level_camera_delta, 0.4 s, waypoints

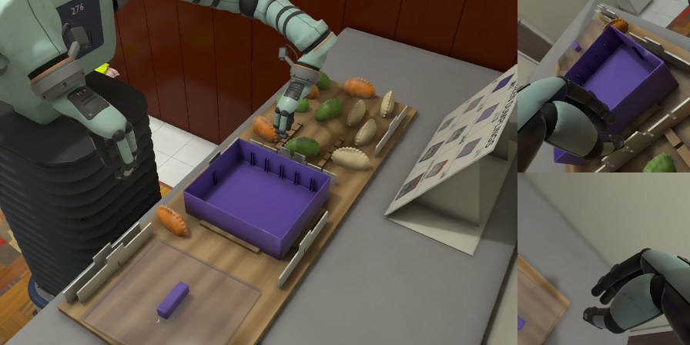R -183 464 511, 0 100 0, 85 0 -53, 14, tips 13 26 104, 18 53 106, 3 53 105. L 67 728 918, -1 100 0, 49 0 87, 14, tips 12 -26 105, 18 -53 105, 4 -53 105. Base. Camera 842, 1 68 73, 100 -1 0

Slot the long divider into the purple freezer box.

R500500500500500500499t500500500i500500500m500499500 L499510496500506499501t500500500i500500500m500500500 B500500500
